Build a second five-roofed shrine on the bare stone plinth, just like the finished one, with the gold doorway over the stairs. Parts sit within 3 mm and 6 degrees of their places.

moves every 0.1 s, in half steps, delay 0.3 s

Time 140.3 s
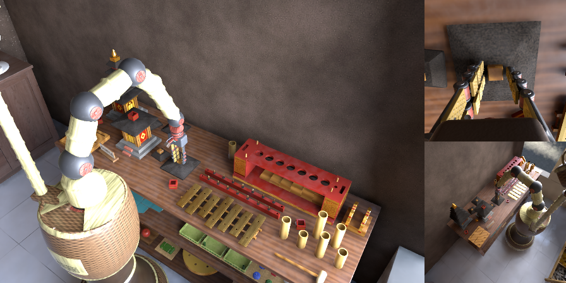C542 R447842597500600500582500443035e415682556

hold
hold
R498486498
R498466498
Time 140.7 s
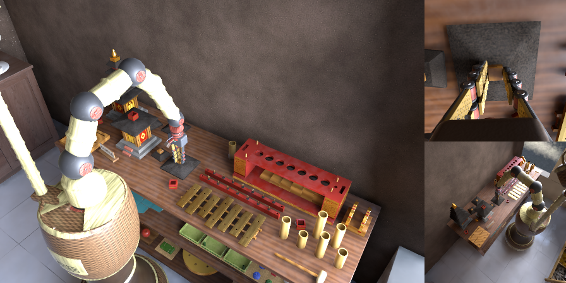C542 R447842597500600500582500443025e415682556

R498438500
R496410502
R492392506
R486386509
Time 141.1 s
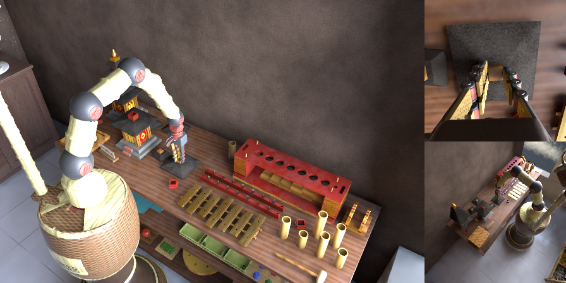C542 R447840597500600500582500443025e414680555

R475390515
R465392522
R454398530
R446404537
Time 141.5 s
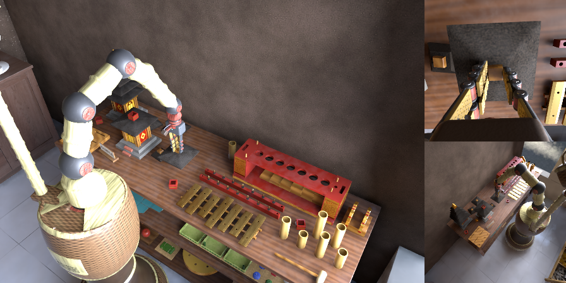C542 R446820598500600500582500443025e407667547

R438414545
R429424548
R421434552
R417444556
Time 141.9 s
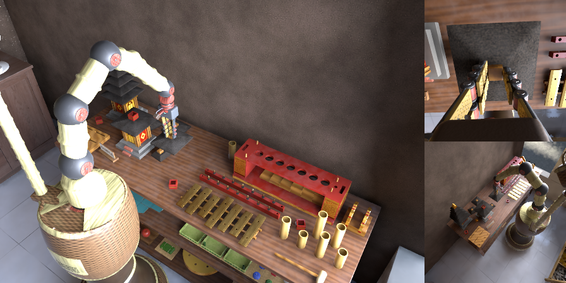C542 R437800604500600500582500443025e396656542

R415450560
R413456560
R413462560
R413466560
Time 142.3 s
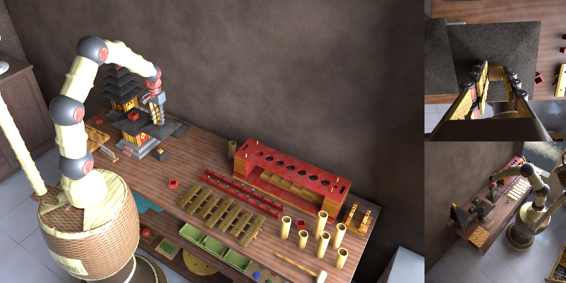C542 R422786615501600500582499443025e386651541

R411472562
R411478562
R419494556
R434512545
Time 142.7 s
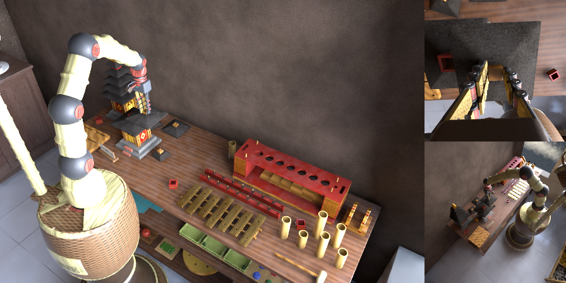C542 R403779628501600499582499443025e379650544

R454528530
R479536513
R496530502
hold
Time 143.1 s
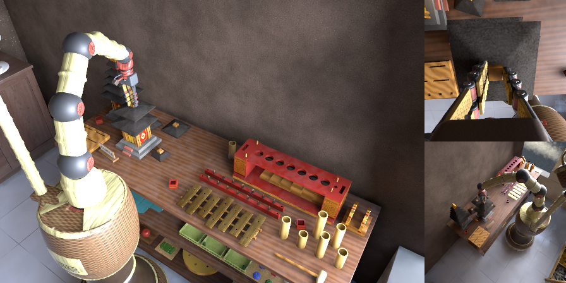C542 R386778640501600499582499443025e372653551

R500498496502500500500
hold
R500496498
hold
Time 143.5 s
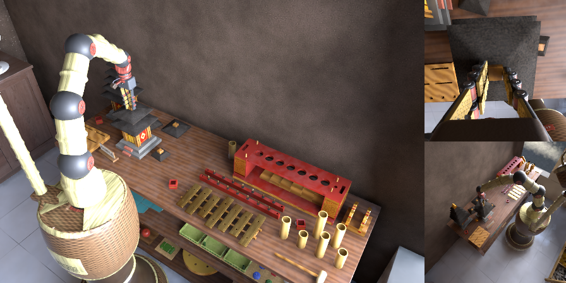C542 R383784642500600500582500443025e372656555

hold
R504496496
hold
hold
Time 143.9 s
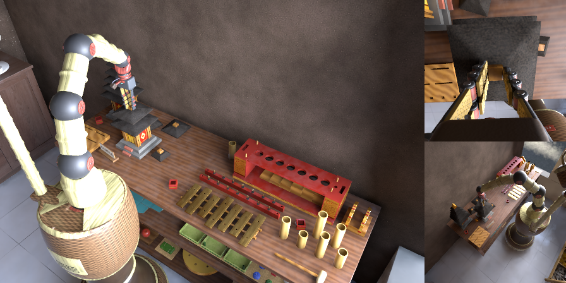C542 R383784642500600500582500443025e372656555

hold
hold
R502500496
R502504496
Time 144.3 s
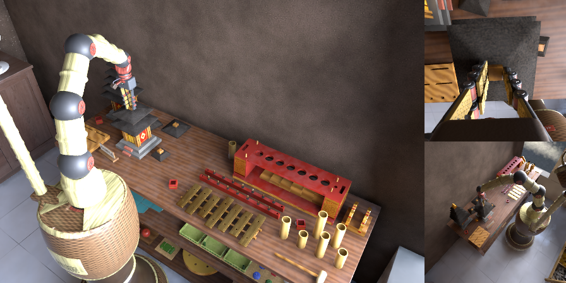C542 R384784642500600500582500443025e372656555

R502506496
R500504498
R500504498
R500506498
R502506496
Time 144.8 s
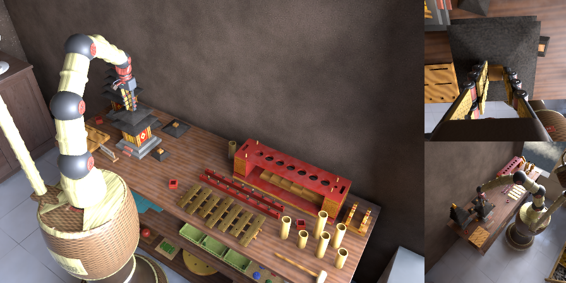C542 R384786642500600500582500443025e372656555

R502504496
R500500496
R500500498
hold
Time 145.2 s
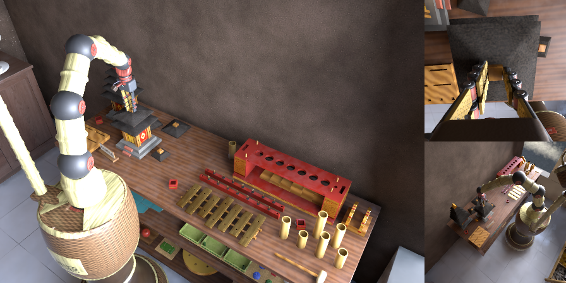C542 R384788642500600500582500443025e372657556

hold
R500500496500500500515
hold
hold
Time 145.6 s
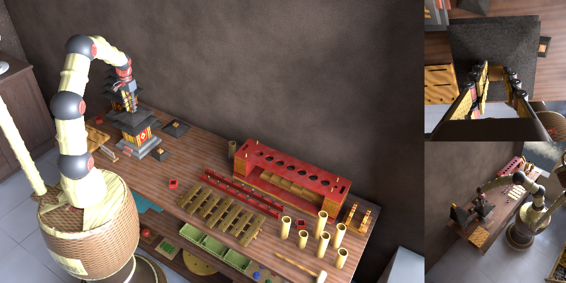C542 R384788642500600500582500443025e372657556

hold
hold
R502496498
hold
hold
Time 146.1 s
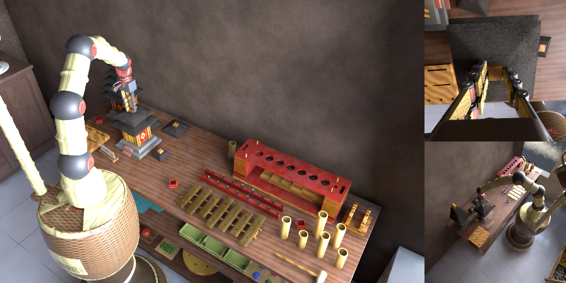C542 R383788642500600500582500443030e372658557

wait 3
R500496496
hold
R500494496
hold
R500496496
hold
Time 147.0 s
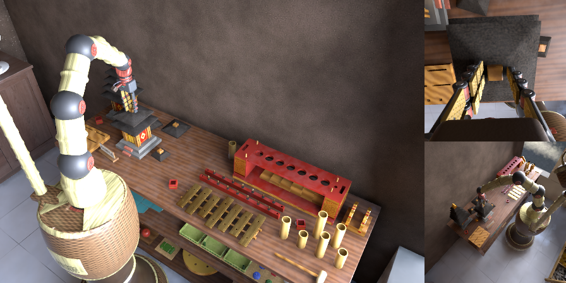C542 R384788642500600500582500443040e372657556

R500492496502500500516
R500466498502498500500
R496438500502494500500
R484424505502490498500
R470436508502486498500
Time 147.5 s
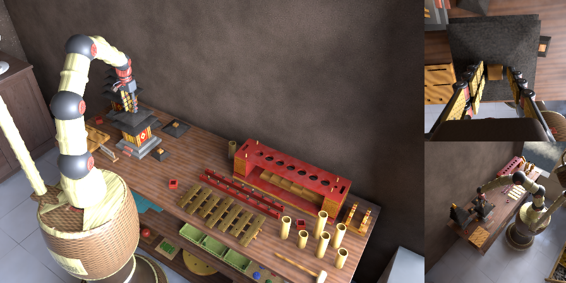C542 R383788641500600500582500443040e372657556

R449466521504482496500
R432498531506480496500
R420530534506478496500
R416546536506476498500
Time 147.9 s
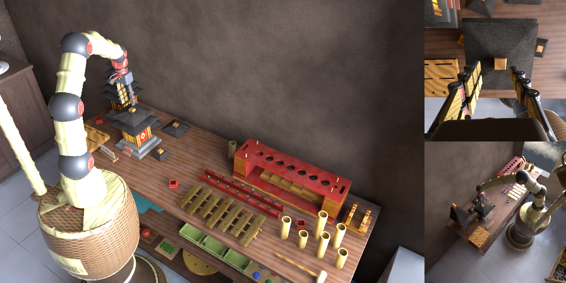C542 R380775643501600502586500449054e370652551

R418556536508474498500
R422558538510472499500
R424560538510470499500
R426560542510470501500
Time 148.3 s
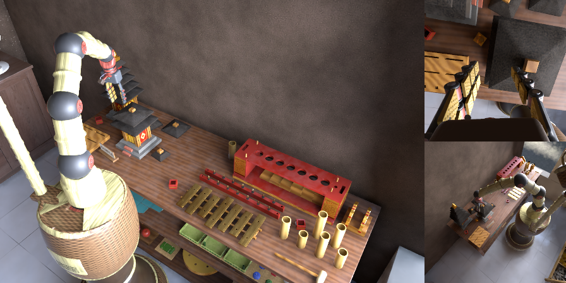C542 R364780650503600506593499463056e363656556

R429560548512470501500
R431562553512470501500
R433560555510470501500
R437560557510470503500
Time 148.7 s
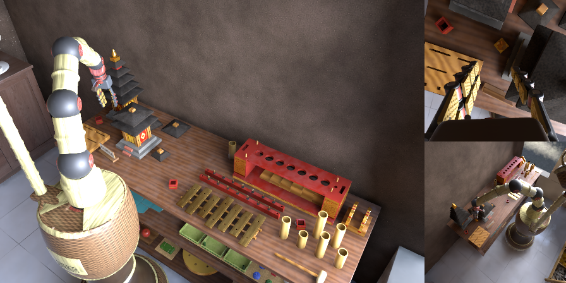C542 R348793659503599512599499483056e355664564

R439560561512472503500
R443560563512472503500
R443560565512474503500
R447564563510474503500
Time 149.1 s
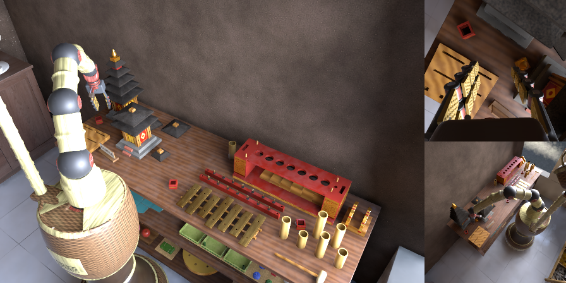C542 R333806671500598519600500504056e349675574

R449568559510476503500
R455566554510478505500
R468558536508484504500
R485542521506490502500
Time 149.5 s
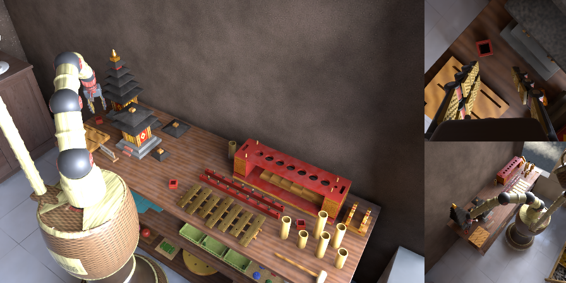C542 R321820684495597524597500523056e343691584

R495520510
hold
hold
hold
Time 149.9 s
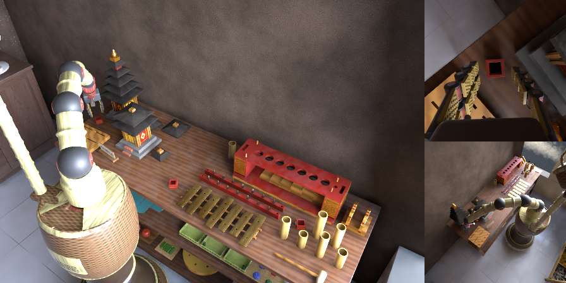C542 R313833693490596527594500535056e340705590

hold
hold
R500520498500498500500
R498544498
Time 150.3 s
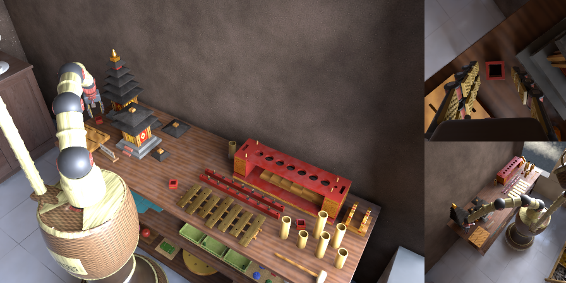C542 R313834693490596528594500535056e340706590

R498560496
R500552500
R502536498
R502522496
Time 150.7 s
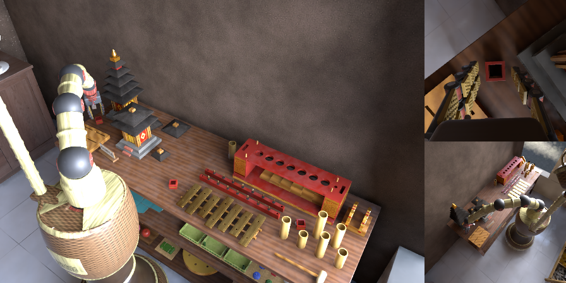C542 R313839693490596527593500536056e340709592

R500506496
hold
hold
hold
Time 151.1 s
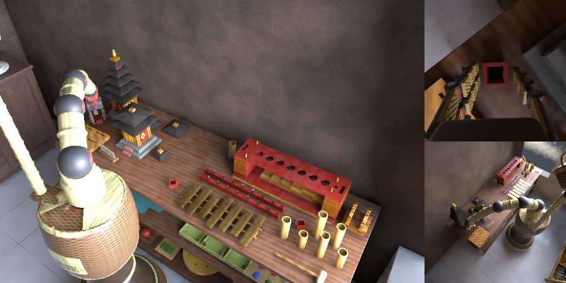C542 R313848694489596527593500536056e339716593

R502496498500500500474
hold
hold
hold
hold
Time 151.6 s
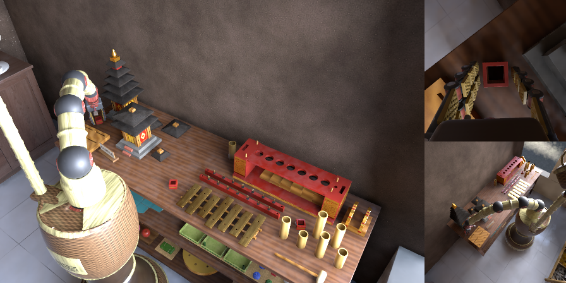C542 R313849694490596527593500536056e339717593

hold
hold
hold
hold
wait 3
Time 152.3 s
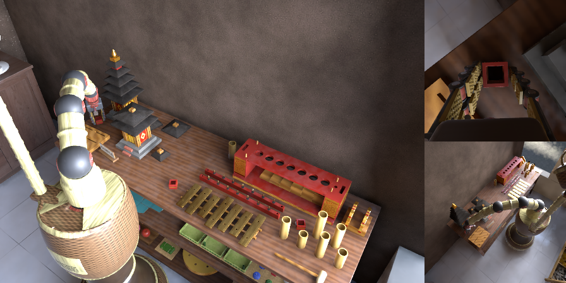C542 R313849694490596527593500536044e339717593

hold
hold
R500492496
R500476496
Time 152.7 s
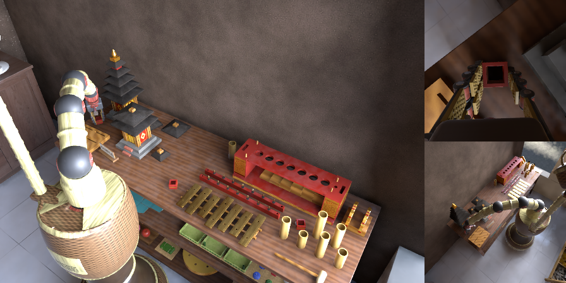C542 R313849694490596527593500536039e339717593

R502454498
R504426496500504500500
R511408489500510500500
R523398479500518500500
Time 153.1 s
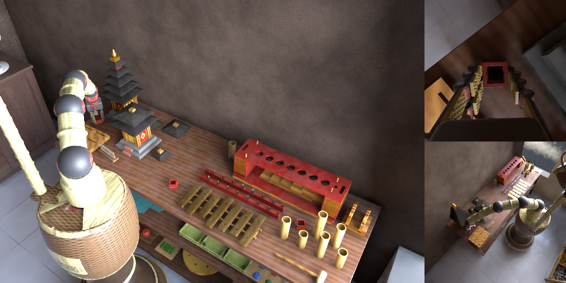C542 R313847694490596527593500536039e339715593

R538400470500522500500
R550408463498524500500
R556414457498526500500
R563422451498526500500
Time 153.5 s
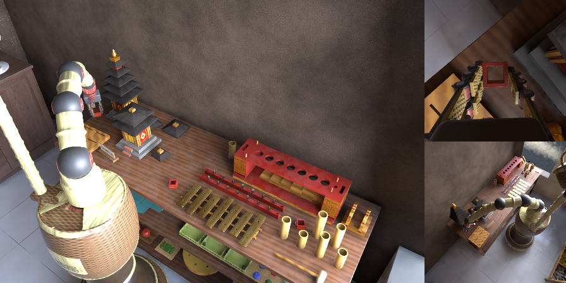C542 R315830692491595529596500530039e341701588

R567426447498528500500
R571432446498530500500
R571434444498530498500
R573438442498530498500
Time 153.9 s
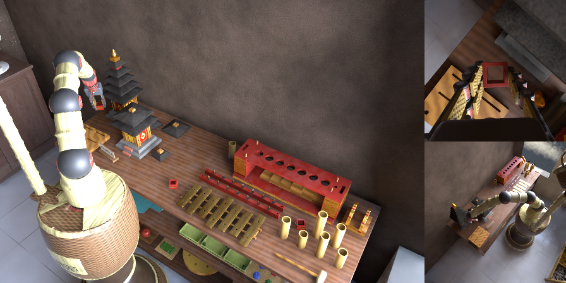C542 R326813684496595530599500512039e346683579

R575440442498530500500
R575440442498530500500
R577442440498530498500
R575442440498530498500
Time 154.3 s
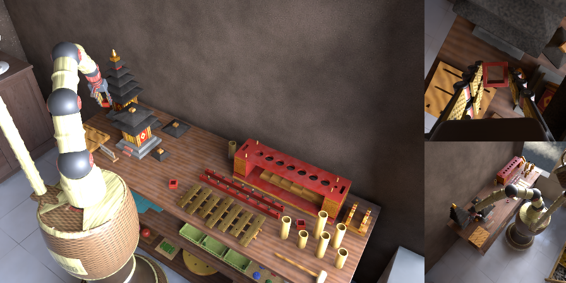C542 R341800673502595530600500491039e352669568

R577442440498528500500
R577444440498528500500
R579448438498528500500
R579456438500526498500
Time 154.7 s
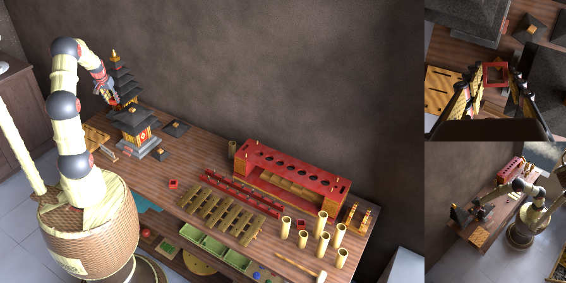C542 R356788661509595529596500471039e358659556

R579466440500522498500
R567488447498518498500
R550510461498514500500
R527528477498510500500
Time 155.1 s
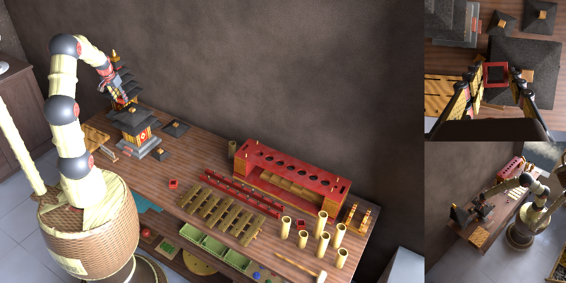C542 R372777649513595527588501453039e363650544

R512532491
R504520496500502498500
R502506496
hold
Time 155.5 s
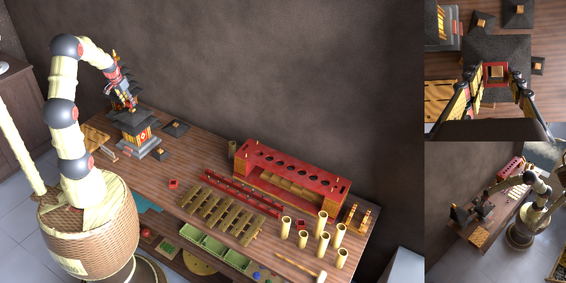C542 R383779641516595525583501444039e366649540

hold
hold
R500500498
R498504498
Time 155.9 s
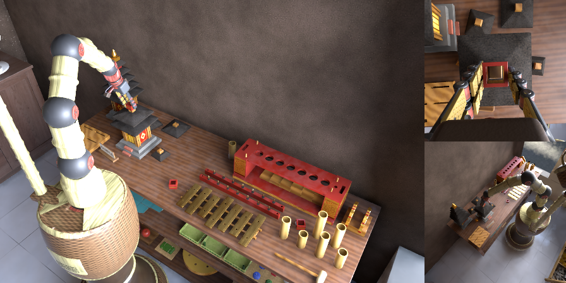C542 R383782641517595525582500443039e366650541

R498506498
R500506498
R502508498
R502508496
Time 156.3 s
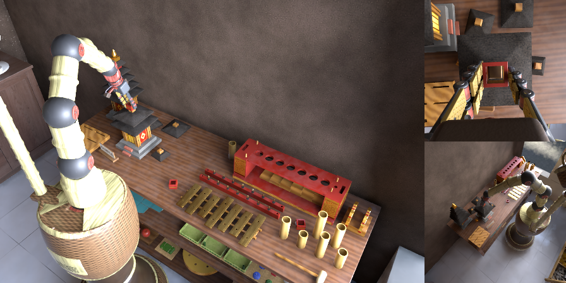C542 R383782641517595525582500443039e366650542

R502508496
R500508496
R500508498
R500508498
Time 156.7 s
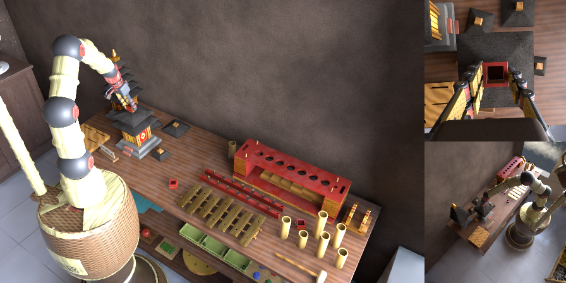C542 R383785641517595525583500444039e366651543

hold
R502496498
hold
hold
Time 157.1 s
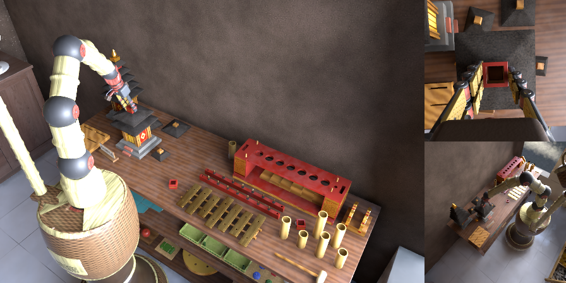C542 R383787641517595525582500443039e366652544

R500496496
hold
hold
R502496498500500500515
